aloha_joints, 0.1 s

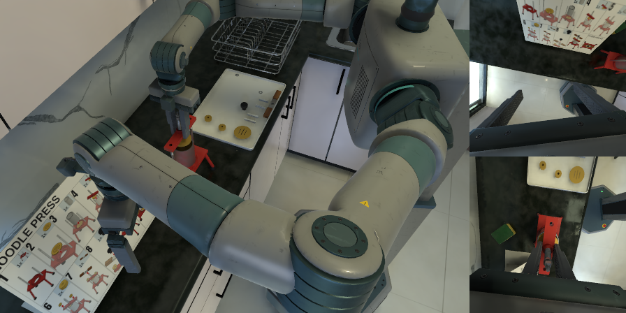R joints 86 15 -86 93 -94 94 9, 598 8 1095, 0 0 -100, -93 35 0, 28. L joints 125 55 -122 96 -71 86 -145, 600 412 1230, 0 0 -100, 0 -100 0, 128. Torso joints 849. Camera 397 749 1891, 3 -64 -77, -100 -6 0
[2.180, 0.966, -2.121, 1.673, -1.246, 1.507, -2.538, 1.00, 1.503, 0.256, -1.494, 1.626, -1.636, 1.634, 0.158, 0.22, 0.849]

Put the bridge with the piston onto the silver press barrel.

[2.180, 0.967, -2.121, 1.675, -1.247, 1.507, -2.538, 1.00, 1.484, 0.256, -1.505, 1.627, -1.656, 1.618, 0.159, 0.17, 0.849]
